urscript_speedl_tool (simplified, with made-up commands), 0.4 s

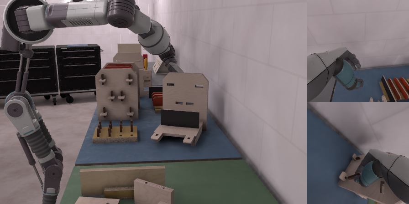R 111 408 1621, -32 84 -45, 92 16 -35, 0, tips 22 46 153, 25 69 155, 9 56 79. L 6 149 2325, 12 88 -45, -97 1 -25, 42, tips 21 -27 153, 34 -89 154, 9 -89 154. Base. Camera 565, 0 26 96, 100 1 0

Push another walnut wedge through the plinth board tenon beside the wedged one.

right: speedl(in_tool([0.001, 0.032, 0.110, 0.00, 0.00, 0.00]), a=5)
right: rq_move(255)
right: set_thumb([0.000, 0.000, 0.000])
right: set_index([0.000, 0.000, 0.000])
right: set_middle([0.000, 0.000, 0.000])
left: speedl(in_tool([0.000, 0.000, 0.000, 0.00, 0.00, 0.00]), a=5)
left: rq_move(165)
left: set_thumb([0.000, 0.000, 0.000])
left: set_index([0.000, 0.000, 0.000])
left: set_middle([0.000, 0.000, 0.000])
set_base([0.000, 0.000, 0.000])
